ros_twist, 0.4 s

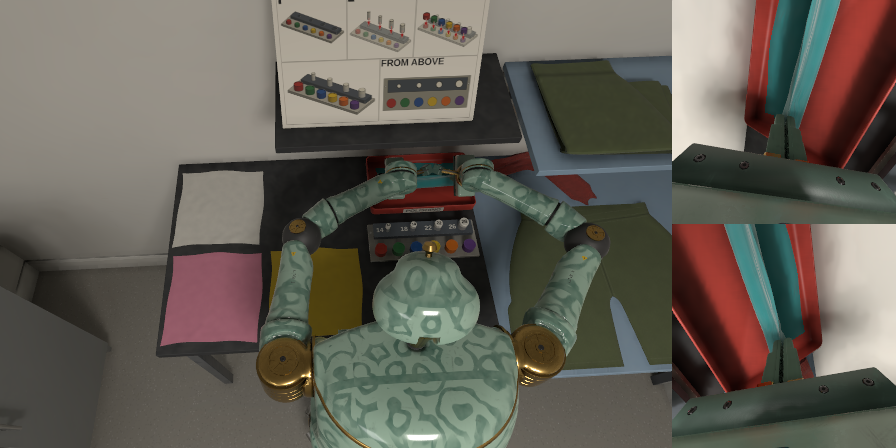R 688 -238 68, 55 -1 -83, 83 0 55, 2. L 689 -48 66, 54 -2 -84, -84 0 -54, 2. Base. Camera -40 157 1197, 46 -3 -89, -6 -100 0

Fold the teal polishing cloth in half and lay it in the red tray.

right_twist: {linear: {x: -0.049, y: 0.000, z: -0.054}, angular: {x: 0.00, y: 0.31, z: 0.00}}
right_gripper: {position: 0.000}
left_twist: {linear: {x: -0.049, y: 0.000, z: -0.054}, angular: {x: 0.02, y: 0.31, z: 0.00}}
left_gripper: {position: 0.000}
cmd_vel: {linear: {x: 0.000, y: 0.000}, angular: {z: 0.000}}
